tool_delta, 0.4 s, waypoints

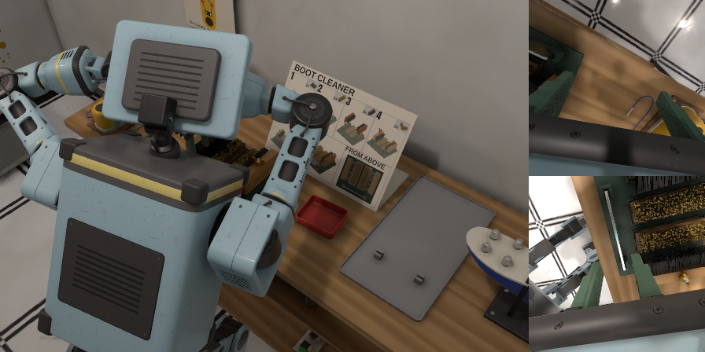R -210 998 1072, -1 100 1, 65 0 76, 38. L -409 1009 1169, 0 100 -1, -91 0 43, 110. Base. Camera 1955, -2 72 69, 100 3 0

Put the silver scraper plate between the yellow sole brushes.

done
